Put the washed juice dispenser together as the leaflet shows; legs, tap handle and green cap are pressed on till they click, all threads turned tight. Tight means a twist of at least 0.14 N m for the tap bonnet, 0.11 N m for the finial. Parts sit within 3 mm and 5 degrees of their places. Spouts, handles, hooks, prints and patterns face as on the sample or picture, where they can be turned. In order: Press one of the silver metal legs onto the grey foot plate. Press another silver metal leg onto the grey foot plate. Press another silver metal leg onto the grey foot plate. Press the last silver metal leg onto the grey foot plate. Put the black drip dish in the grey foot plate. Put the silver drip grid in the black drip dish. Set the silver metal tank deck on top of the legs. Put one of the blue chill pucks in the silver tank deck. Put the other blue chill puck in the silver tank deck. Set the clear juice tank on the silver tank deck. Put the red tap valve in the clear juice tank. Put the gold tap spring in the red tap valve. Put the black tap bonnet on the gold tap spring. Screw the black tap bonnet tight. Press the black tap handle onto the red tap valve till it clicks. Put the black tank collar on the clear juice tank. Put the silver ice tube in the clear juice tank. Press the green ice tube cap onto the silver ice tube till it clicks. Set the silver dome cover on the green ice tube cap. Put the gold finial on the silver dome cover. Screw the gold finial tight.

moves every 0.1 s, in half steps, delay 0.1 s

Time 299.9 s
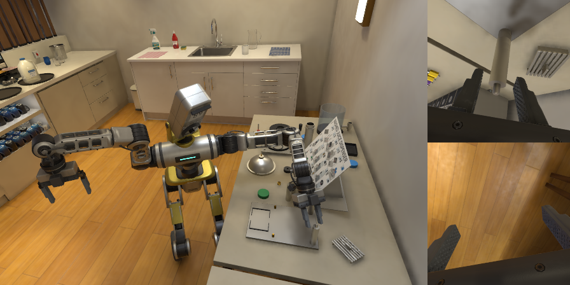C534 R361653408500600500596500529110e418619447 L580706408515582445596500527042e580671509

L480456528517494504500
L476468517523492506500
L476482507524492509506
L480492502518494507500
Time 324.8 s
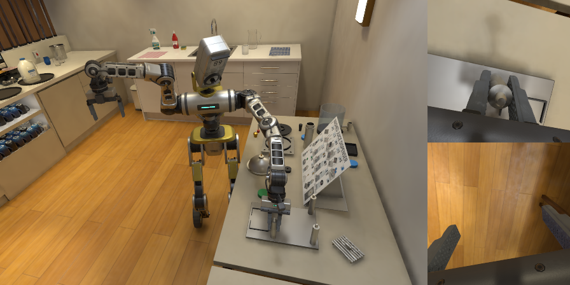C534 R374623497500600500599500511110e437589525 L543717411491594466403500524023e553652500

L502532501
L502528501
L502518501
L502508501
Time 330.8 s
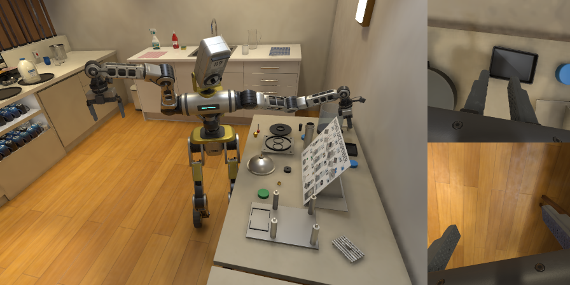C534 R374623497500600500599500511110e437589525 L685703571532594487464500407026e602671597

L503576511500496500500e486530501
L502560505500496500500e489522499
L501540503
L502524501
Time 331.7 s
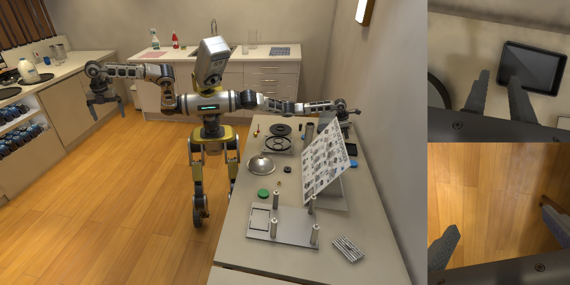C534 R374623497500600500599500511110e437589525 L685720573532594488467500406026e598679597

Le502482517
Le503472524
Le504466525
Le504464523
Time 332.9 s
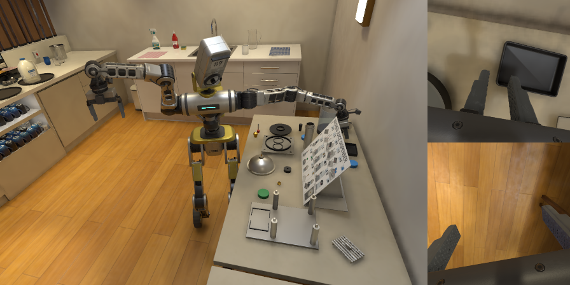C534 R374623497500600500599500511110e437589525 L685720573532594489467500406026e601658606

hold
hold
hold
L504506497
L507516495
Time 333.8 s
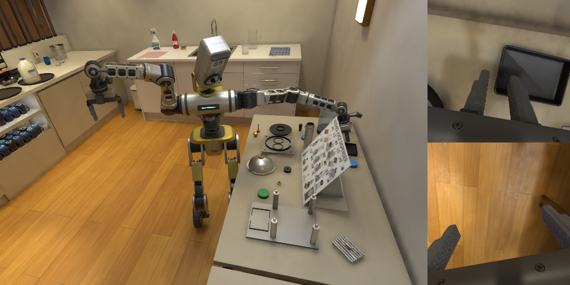C534 R374623497500600500599500511110e437589525 L688726571532594488467500406026e604659601

L512528495
L506516497
hold
L500502500
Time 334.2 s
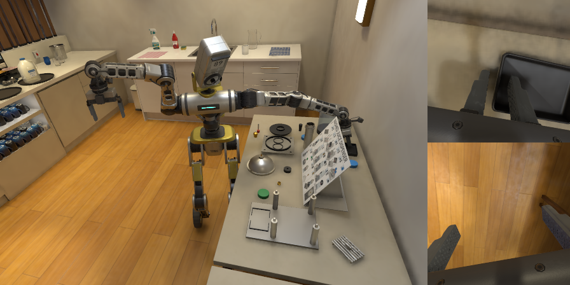C534 R374623497500600500599500511110e437589525 L690733570532594488466500406026e605662595

L500500500500500500474
L500500500
hold
hold
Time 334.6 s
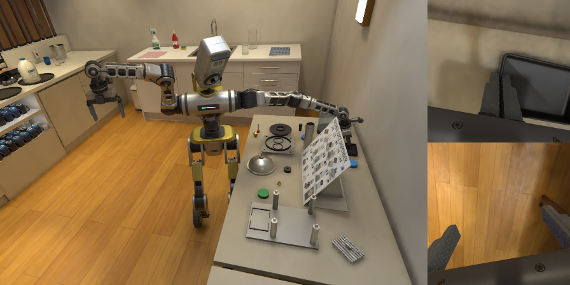C534 R374623497500600500599500511110e437589525 L690733570533594488466500406002e605662595

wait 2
L500490500
L500476500
L500454500
L500434500500498500500
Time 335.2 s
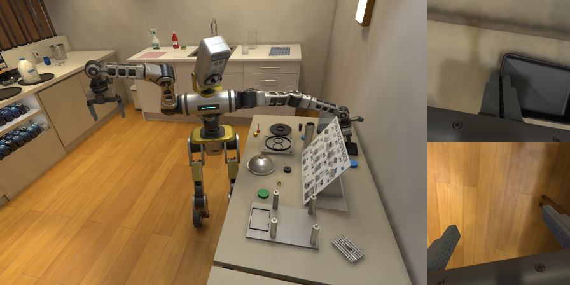C534 R374623497500600500599500511110e437589525 L690731570532594489466500406002e605660596

L497414501e496472525
L497400501500496500500
L496394500
L492392498500496500500
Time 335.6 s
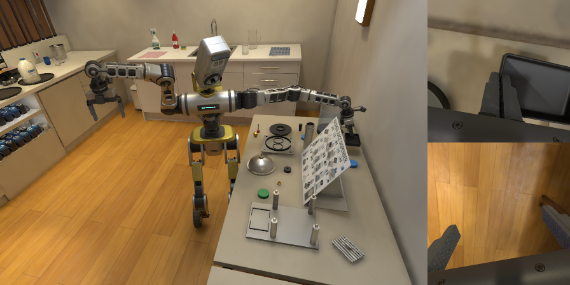C534 R374623497500600500599500511110e437589525 L690712570533594489468500405002e604654601

L489392499500496500500
L487392500500494500500e496472507
L480392498500494500500
L475394496499494502500
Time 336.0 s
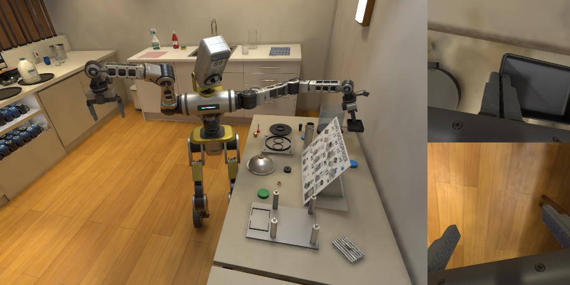C534 R374623497500600500599500511110e437589525 L688688570533594490471501404002e604645604

L465398493499494502500
L453406490500494500500
L435418485500494500500e488482523
L423432479500494500500
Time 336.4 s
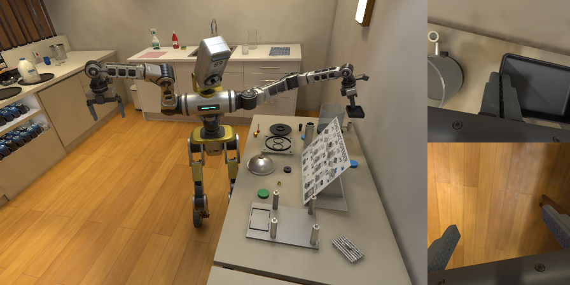C534 R374623497500600500599500511110e437589525 L680666569533594492475501403002e602638606

L411458472499492502500
L402482467499492502500e471484541
L397502462499494502500e473488538
L397518460499494502500
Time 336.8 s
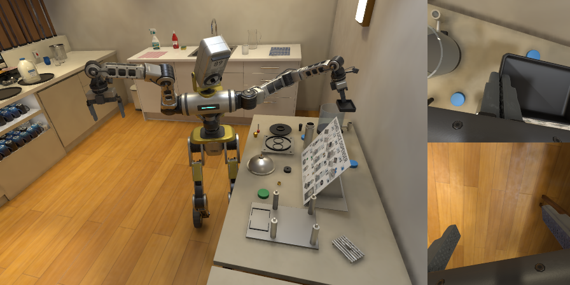C534 R374623497500600500599500511110e437589525 L661655563535594494481501402002e597635613

L400528457499492502500
L403534456498492504500
L405538453498492504500
L406542451498494504500
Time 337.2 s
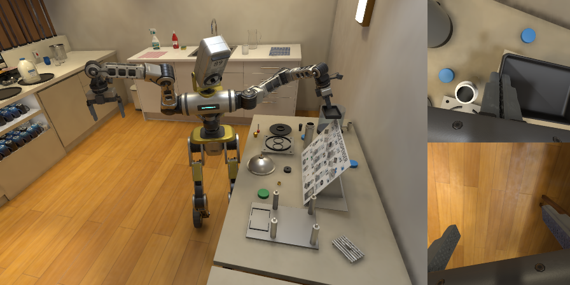C534 R374623497500600500599500511110e437589525 L639660554535594496486501401002e593635618

L407542449499494502500
L410542449499494502500e513480475
L411542447499494502500
L412540445499494502500
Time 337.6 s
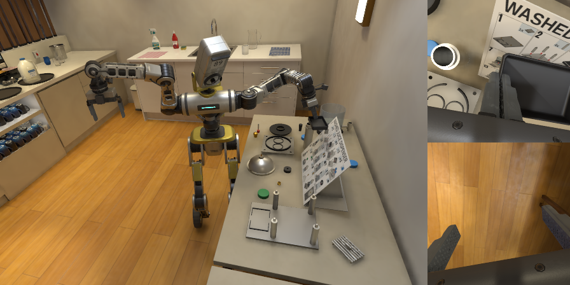C534 R374623497500600500599500511110e437589525 L619669543535594497491501400002e595633615

L412538443499494502500
L413538442499494502500e548524408
L414536440499494502500e549538390
L416534436499494502500
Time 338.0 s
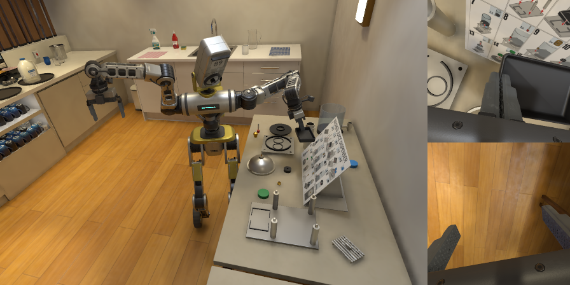C534 R374623497500600500599500511110e437589525 L600677531535594499496500400002e604634599

L416532436499494502500
L420530438500494500500
L436524447
Re499500502 L450518457499498502500e492522418
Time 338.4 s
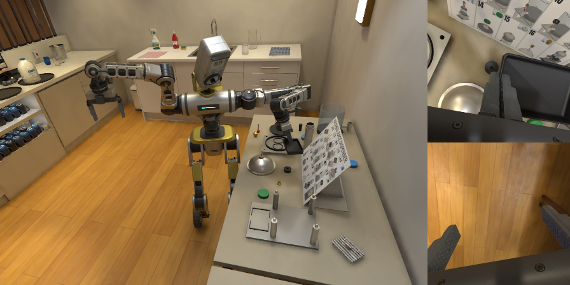C534 R374623497500600500599500511110e437589525 L581684517535594500500500400002e610645570

L458512464e491500433
L457512463e486496433
L456516464500498500500
L463516471
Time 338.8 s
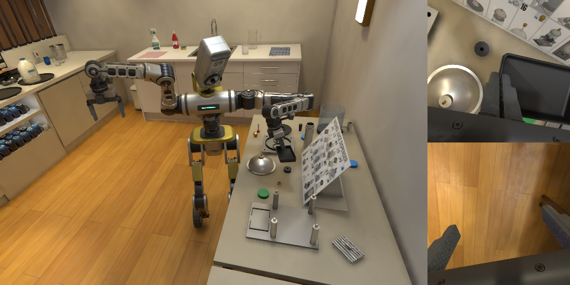C534 R374623497500600500599500511110e437589526 L571688509534594501501500400002e608648553

L476512482
L486508492
hold
hold
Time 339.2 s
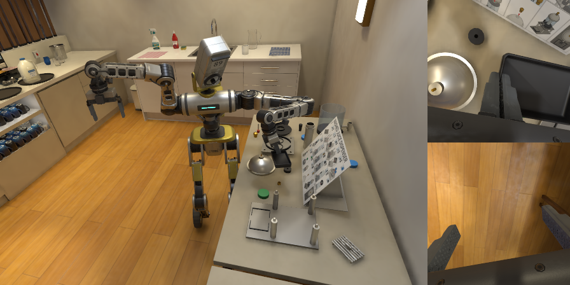C534 R374623497500600500599500511110e437589525 L565690504534594501502500400002e605649545

hold
B504500496
B515500483
B531499467
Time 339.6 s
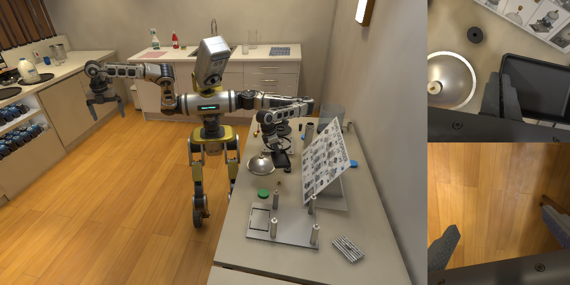C534 R373623497500600500600500510110e437589525 L565690503534594500501500400002e605649544

R497504496 L498502495 B545498453
L496502494 B552497445
R498500499 B553497444
L500498500 B549498448
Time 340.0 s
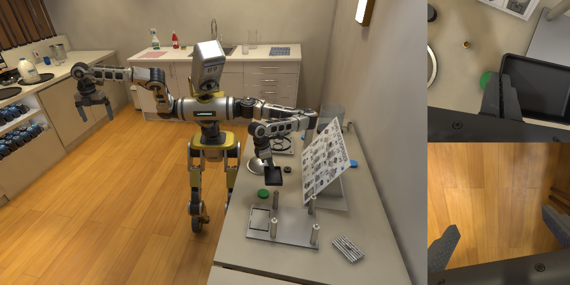C534 R360623493500600500600500495110e428589514 L550691471534594496486500401002e598649510

B539499458
B525499473
L501498504
R503498503 L503498505
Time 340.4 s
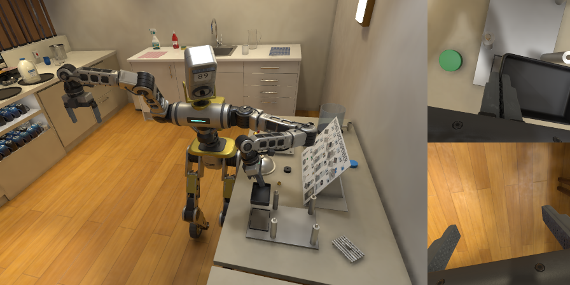C534 R350623492500600500599500484110e419589504 L536691448533594492475501403002e586649478

L503498505
R500500498
hold
hold
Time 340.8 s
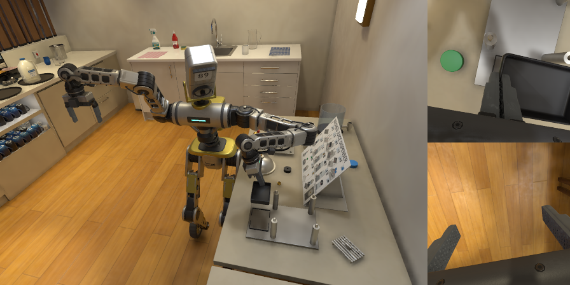C534 R351623492500600500599500485110e419589504 L537691450533594492476500403002e586649478

hold
hold
L500508500
L500518500
L500534500
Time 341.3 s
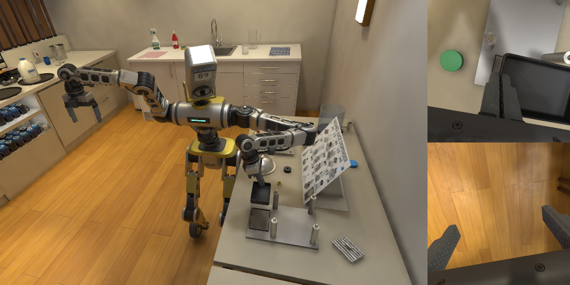C534 R350623492500600500599500484110e419589504 L537691450533594492476500403002e586649478

L498550501
L498568501
L498580500
L500582498
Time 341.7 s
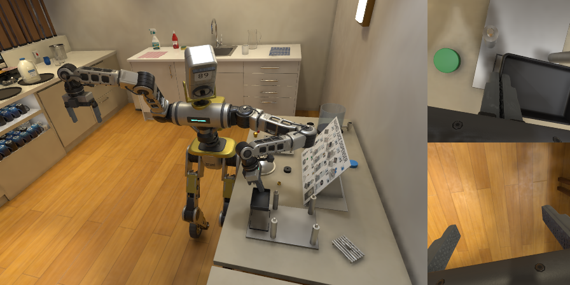C534 R350623492500600500599500484110e419589504 L537702450533594492476500403002e586652479

L500574498
L498560500
L498546500
L500530500
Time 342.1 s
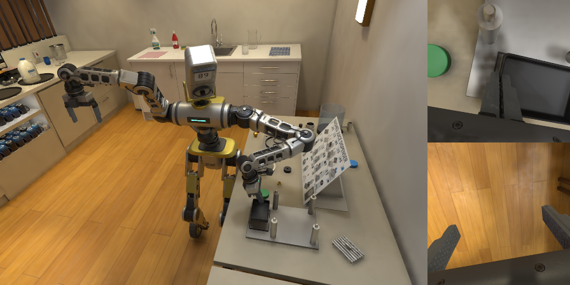C534 R350623492500600500599500484110e419589504 L537718450533594492476500403002e586658479

L500518500
hold
hold
hold
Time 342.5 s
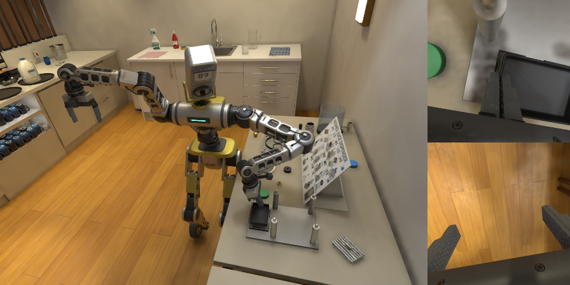C534 R350623492500600500599500484110e419589504 L537723449533594492476500403002e585659479

hold
L502510499
L502520499
L500524500
L500522500
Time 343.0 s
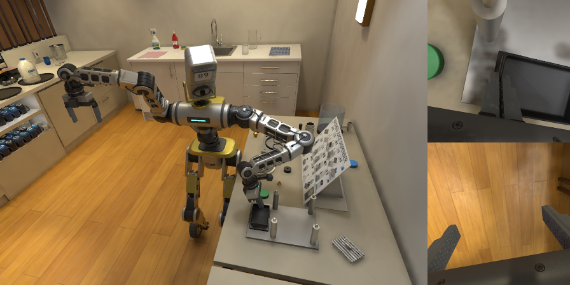C534 R350623492500600500599500484110e419589504 L537725449533594492476500403002e585660479

L500520500
L498516500
L498512501
hold
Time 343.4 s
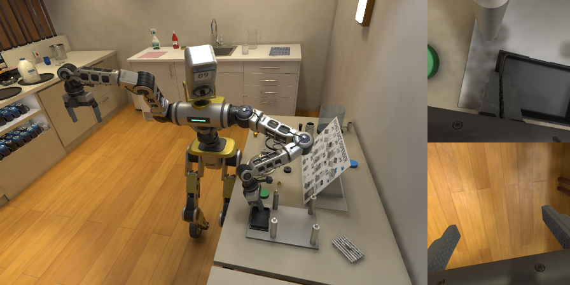C534 R350623492500600500599500484110e419589504 L537729449534594490476499403002e585661478

hold
hold
L500500500500500500500
hold
hold
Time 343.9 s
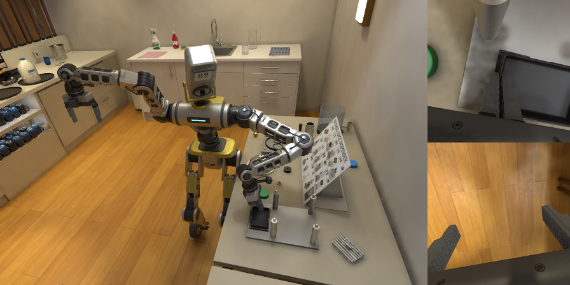C534 R350623492500600500599500484110e419589504 L537729449534593490477498403002e584661478

hold
L500500500500500500500
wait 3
L500500500500500500513
hold
